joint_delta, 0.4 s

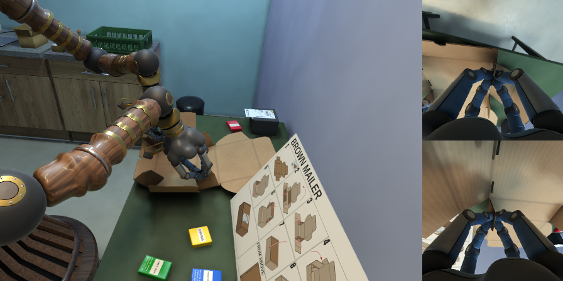R joints 44 60 -97 106 35 -80 18, 729 -114 868, 44 2 -90, 60 74 31, 4, tips 0 -11 178, 11 2 178, 0 13 178, -13 -1 177. L joints 45 44 -86 114 41 -106 16, 598 109 869, 12 1 -99, -74 67 -8, 5, tips 0 13 178, 12 1 178, 3 -11 177, -10 0 177. Torso joints 384. Base. Camera 631 -798 1453, 15 82 -55, 99 -13 6

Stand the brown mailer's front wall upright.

R542475448548410522533496t500507495i489492493m500488493r512507493 L442579512372655537500495t501488493i484500490m493514491r509499495 T498
